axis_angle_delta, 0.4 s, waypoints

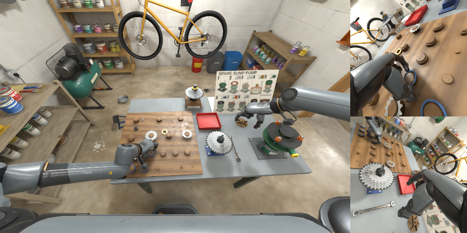R 503 -357 208, 0 -1 -100, 61 80 -1, 50, tips 16 1 124, 28 91 125, 6 44 75, -13 40 66. L 422 141 19, 1 1 -100, -87 49 0, 21, tips 17 -20 108, 26 -71 109, 6 -44 71, -13 -40 63. Base. Head 0 50. Camera 126 0 706, 64 0 -77, 0 -100 0

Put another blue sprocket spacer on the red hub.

right position: 0.0 0.0 0.0; gripper: 5.0; thumb: 0.0 0.1 0.0; index: 0.0 0.0 0.0; middle: 0.0 0.0 0.0; ring: 0.0 0.0 0.0
left position: 0.0 0.0 1.0; rotation: -0.40 -0.63 -0.66 0.1; gripper: 0.6; thumb: 0.1 -0.3 -0.1; index: 0.0 0.4 -0.1; middle: 0.0 0.0 -0.3; ring: 0.0 -0.1 -0.2
head: -0.1 0.0
